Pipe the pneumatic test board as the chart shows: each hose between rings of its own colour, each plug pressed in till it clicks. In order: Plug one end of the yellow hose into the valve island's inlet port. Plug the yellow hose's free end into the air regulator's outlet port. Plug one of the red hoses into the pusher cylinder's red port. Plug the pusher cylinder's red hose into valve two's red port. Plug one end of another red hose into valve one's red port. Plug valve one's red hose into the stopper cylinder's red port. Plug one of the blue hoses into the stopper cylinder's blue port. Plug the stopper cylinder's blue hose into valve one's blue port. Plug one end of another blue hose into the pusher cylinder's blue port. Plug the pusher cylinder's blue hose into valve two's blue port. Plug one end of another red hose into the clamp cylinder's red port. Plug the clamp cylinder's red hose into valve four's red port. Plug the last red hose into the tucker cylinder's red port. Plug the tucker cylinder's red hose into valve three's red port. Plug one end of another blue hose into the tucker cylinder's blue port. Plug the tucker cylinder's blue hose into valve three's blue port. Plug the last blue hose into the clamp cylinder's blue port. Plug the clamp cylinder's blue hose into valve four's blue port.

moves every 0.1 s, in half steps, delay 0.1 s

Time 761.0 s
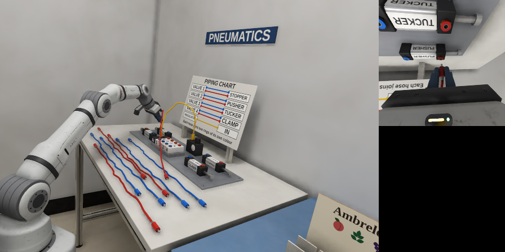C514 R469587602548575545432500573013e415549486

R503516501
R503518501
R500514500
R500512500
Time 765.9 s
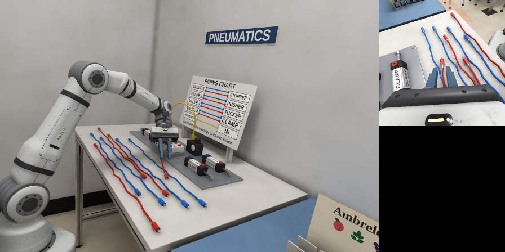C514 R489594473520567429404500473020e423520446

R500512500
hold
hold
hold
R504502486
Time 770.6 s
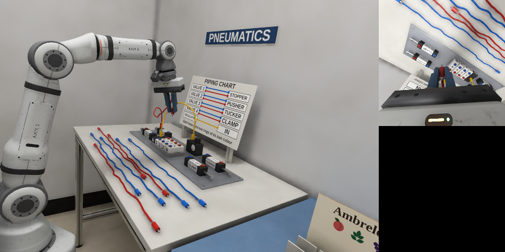C514 R490547489523596516408517535013e408509421

R499422542546520491500
R499426545544520492500
R497430550545520494500
R495456566540516493500
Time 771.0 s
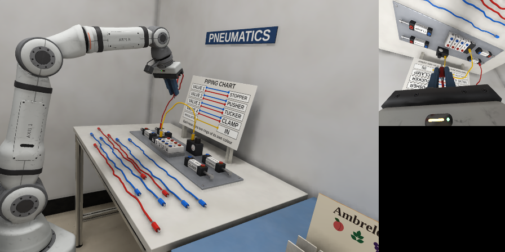C514 R490530498534584542416507553013e403507416

R492492581527510495500
R490536585515506498500
R493580574
R491602559
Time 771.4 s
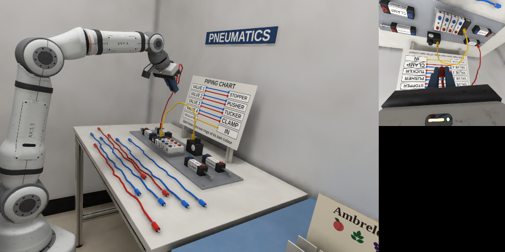C514 R489530513540575553420500560013e402508417

R492612549
R492612546
R491612545
R494610545
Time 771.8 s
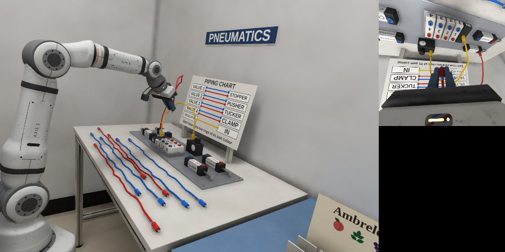C514 R487556526540575553420500560013e405508422

R500608544
R507596540
R511576531
R512554521
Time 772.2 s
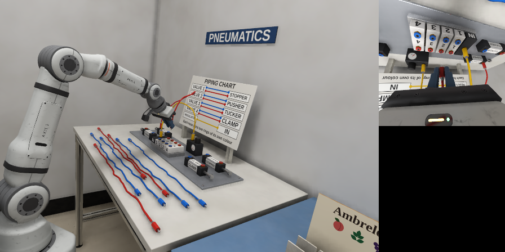C514 R488578535540575553420500560013e410511430

R511538514
R508522509
R504508502
hold
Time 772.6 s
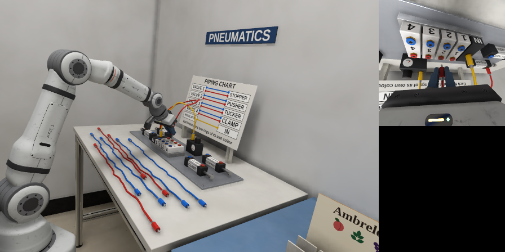C514 R490586538540575553420500560013e413513435

hold
hold
hold
hold
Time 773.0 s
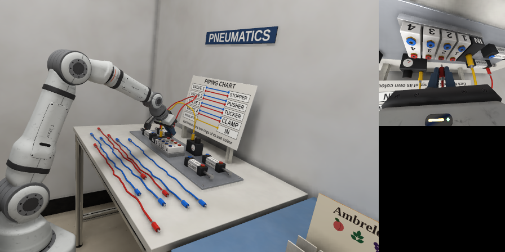C514 R490586538540575553420500560013e414513435

hold
hold
hold
R500510500
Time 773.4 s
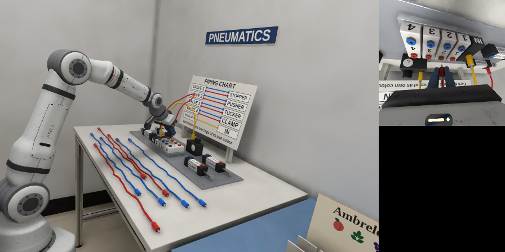C514 R490586538540575553420500560013e414513435

R498518501
R500518500
R499514498
R500514500
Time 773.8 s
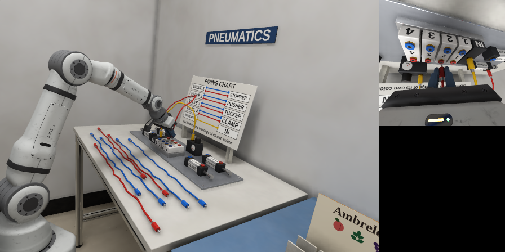C514 R490589538540575554420500560013e414513436

R500514500
R500518500
R500526500
R500532500
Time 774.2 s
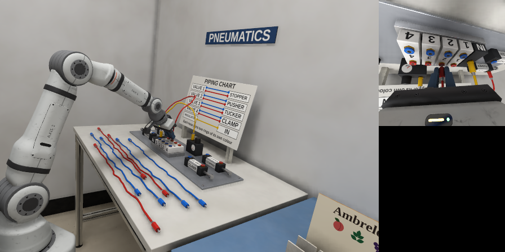C514 R490591538540574554420500560013e414513437

R501536502
R501536502
R500524500
R500518500495500503500
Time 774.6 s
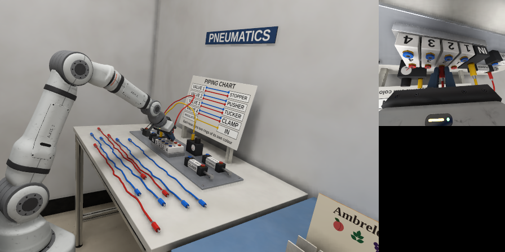C514 R490592538541572555420500560013e415514437

R500510500
R500504500
R500500500
R500498500
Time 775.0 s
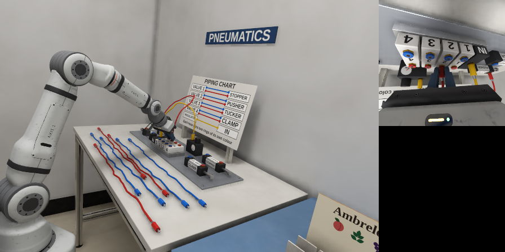C514 R490592538540574554420500560013e415514437

hold
hold
R500498500500500500510
R500498500500500500507
hold
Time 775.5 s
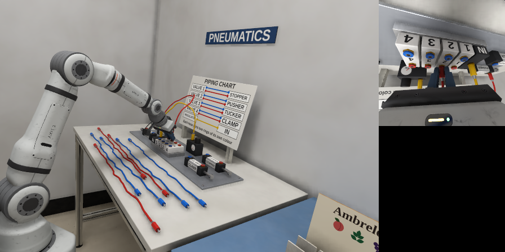C514 R490592538540574554420500560013e415514437

hold
R495494491
R486484480
R476472468500506504500
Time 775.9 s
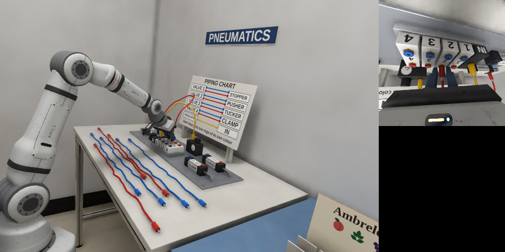C514 R490592538540574554420500560020e414513436

R468466458499512514500
R461470458501520525500
R452478466501526534500
R444488475499530538500
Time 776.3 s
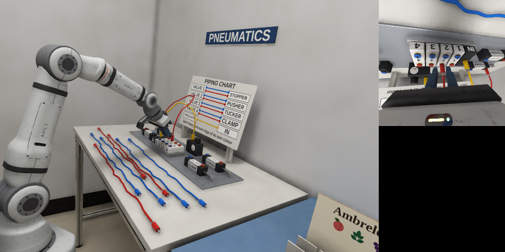C514 R484586531538577551424494565020e408510429

R439494480500530539500
R437500484500530539500
R436502486500532539500
R436502489500532539500
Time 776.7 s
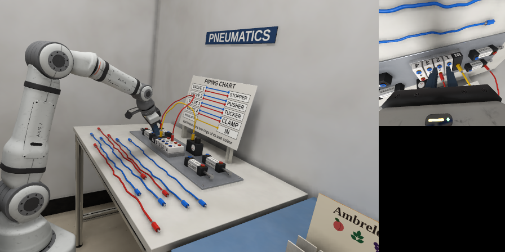C514 R470584525525586544448473581020e404509425

R436502486502530538500
R436502486502530538500
R435500487500530539500
R436502489500530539500
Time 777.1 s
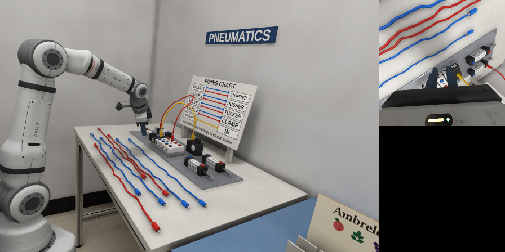C514 R456584522510591541478461590020e402508422

R437502488500530539500
R436500486502530538500
R436500486502530538500
R436500486500530539500
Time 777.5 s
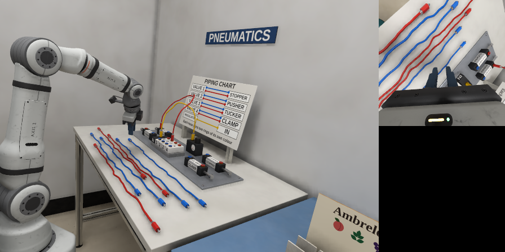C514 R442584520493590542512459590020e399507418

R437502488500530539500
R437502488502530538500
R436500486502532538500
R437500488500532539500
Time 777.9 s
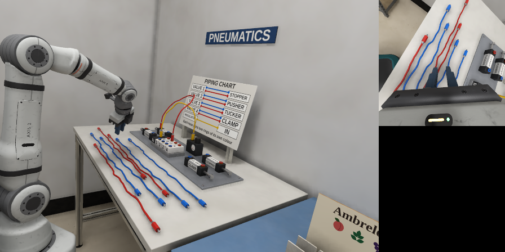C514 R428585517478586547543466583020e396507413

R437502488500530539500
R439506487502530538500
R439512487502530538500
R453524491501528537500
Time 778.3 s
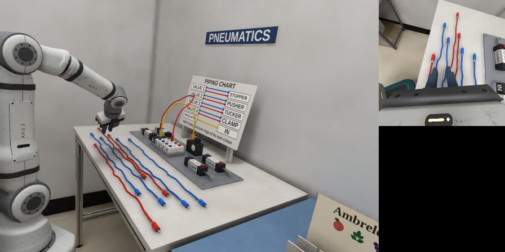C514 R414585515466577554570482569020e392507407

R474540495500526532500
R492546498500520523500
R497540499
R500526500501502502500
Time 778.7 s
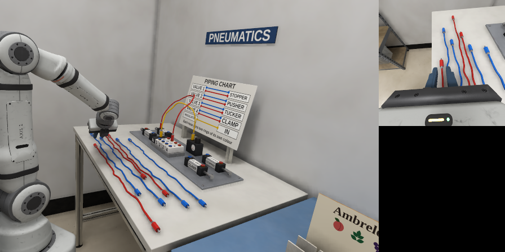C514 R407593514460568562584499554020e392507406

R500510500
R500500500500500500500
R500500500
hold
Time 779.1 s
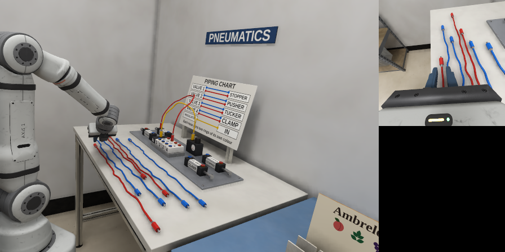C514 R407596514460567563585500553020e393507408

hold
R491504512500498500500
R482510525
R475516536500496500500
R471518538
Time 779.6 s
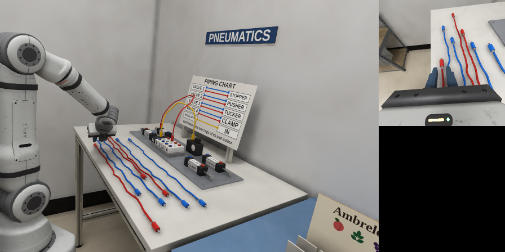C514 R406597515460567562584500554020e394507410

R478522534501498502500
R485522523
R492520514
R492516507
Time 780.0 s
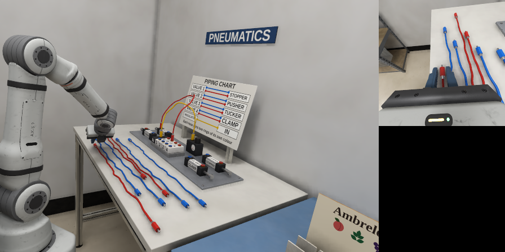C514 R401601523458567561583501556020e397507418

R491510501
R491504496
R495502496
R502504499
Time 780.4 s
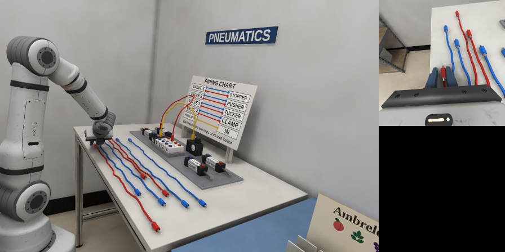C514 R399604524458567562583501556020e397507419

R504510502
R502512503
R501508502
hold
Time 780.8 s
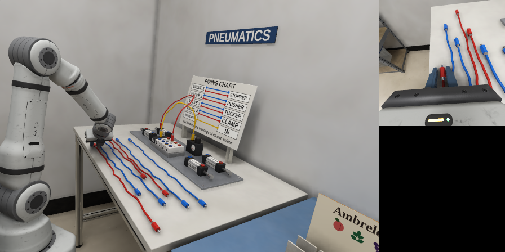C514 R399606524458567562583501556020e398508421

hold
R500500500500500500480
hold
hold
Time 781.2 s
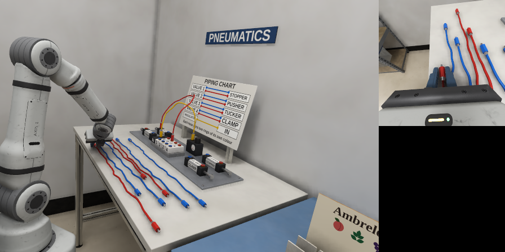C514 R399607524458567562583501556017e398508421

hold
R499496498
R499476498501498497500
R500452500500494493500
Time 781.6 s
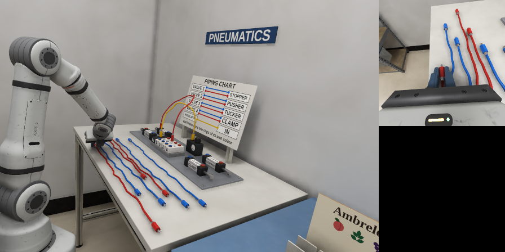C514 R399606524458567562583500556013e398508421

R500434500498484480500
R503426501497476467500
R521432504496470461500
R543444510496470461500
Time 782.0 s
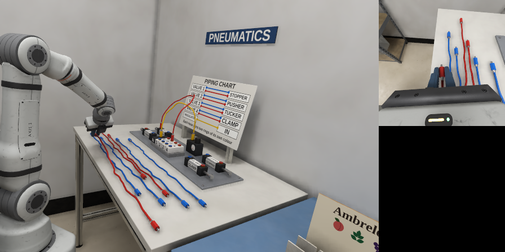C514 R400594524462573556576490565013e395507413

R562462515496470461500
R569476515496470461500
R575486516496470461500
R576490518497470460500
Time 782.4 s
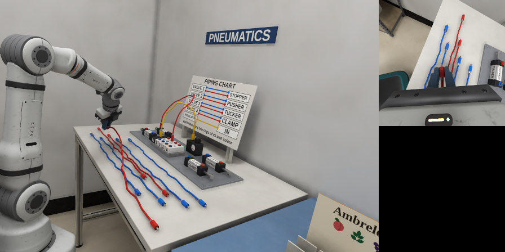C514 R414584527475586544550472582013e396507416

R576492518497470460500
R576492518497470460500
R576492518497470460500
R576492518496472461500
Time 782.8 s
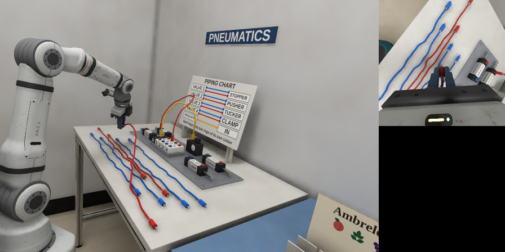C514 R430582531492592538520464591013e399508423

R576492518496472461500
R576492518497470460500
R576490515496470458500
R576492515496470458500
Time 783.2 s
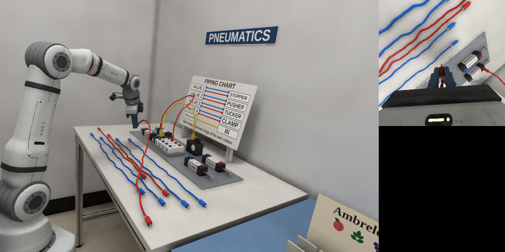C514 R445581534508593536492465593013e402509429

R576492518497470460500
R576492518497470460500
R576490518497470460500
R576490518497472460500
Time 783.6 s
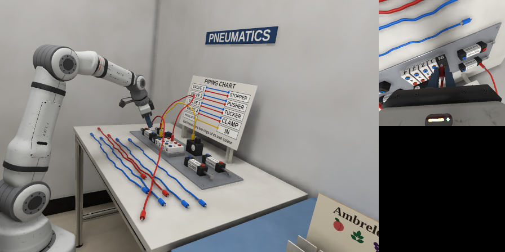C514 R464579538530588537458477588013e405511433

R576494518497472460500
R573500522498472462500
R557518522498476469500
R539536523498484478500
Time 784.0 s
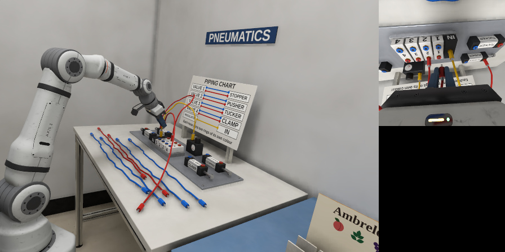C514 R480578542544579543436494577013e409512437

R524536521499492487500
R515528514
R508514505
R503504501
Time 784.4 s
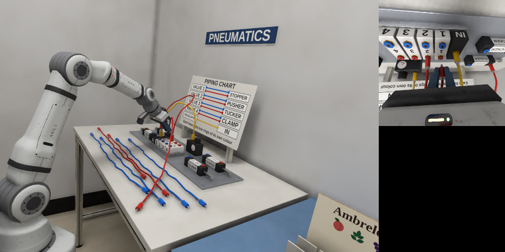C514 R485585546548575545431500573013e412515441

hold
hold
hold
hold
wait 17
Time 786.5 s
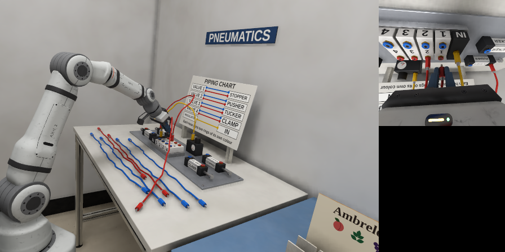C514 R485585546548575545432500573013e412515442

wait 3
R502510499
R502518499
R502518499
R502512499
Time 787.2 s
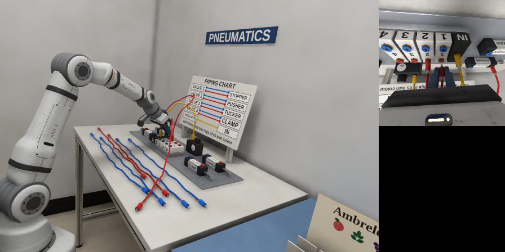C514 R485588546548575545431500573013e413515442

R500514500
R500516500
R500520500
R500528500
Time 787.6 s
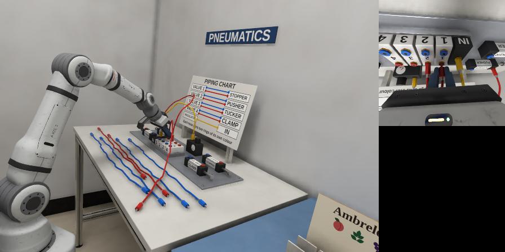C514 R485590546548575545431500573013e413515443

R500532500
R500536500
R500536500
R500526500
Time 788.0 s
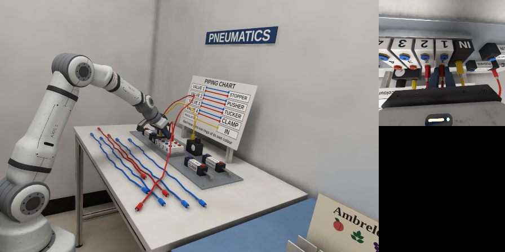C514 R485592546550573547431500573013e413515443

R500520500
R500512500
R500506500
R500502500
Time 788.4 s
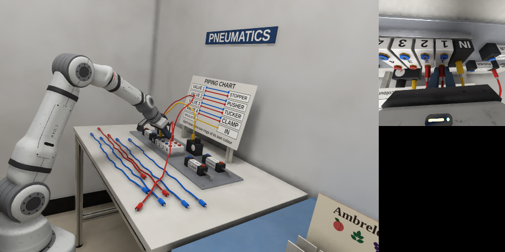C514 R485592546549574546431500573013e413516443

R500500500
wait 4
R502502499
hold
hold
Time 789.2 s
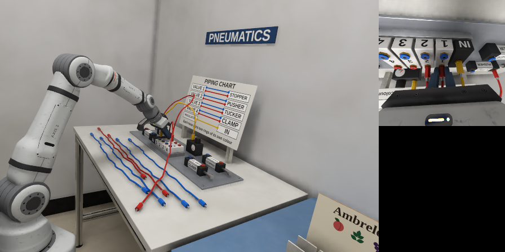C514 R485592546548575545431500573013e413516443

R502502499500500500510
R502502499500500500507
hold
hold
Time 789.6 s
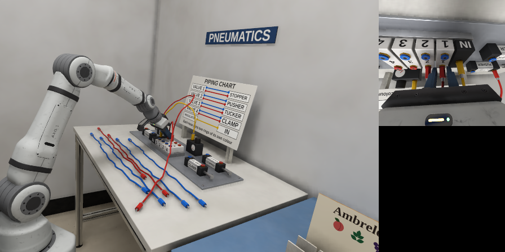C514 R485593546548575545431500573020e413516443

R491492493
R480482482
R464464466495498503500
R451446452485494506500
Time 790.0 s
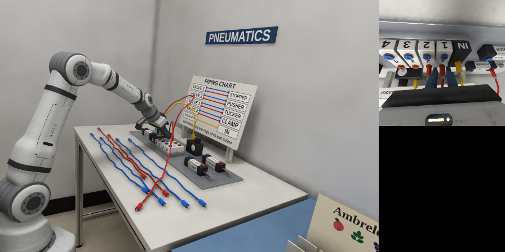C514 R483591544548575545431500573020e412514441

R442434437475488508500
R440432422463482512500
R454446402458480515500
R477472381455478517500
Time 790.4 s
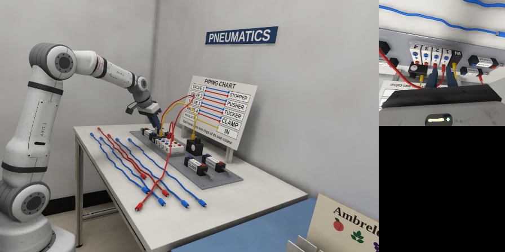C514 R470576528538587532424509564020e405510430

R497494369455478517500
R511506366455478517500
R515512364452478517500
R517514363452480517500
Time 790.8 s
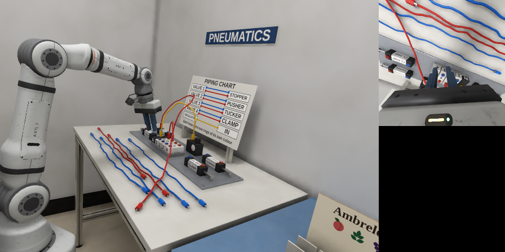C514 R470575504525596511414516549020e402508421

R517514363452480517500
R517512360452478517500
R517512360452478517500
R518512362454478516500
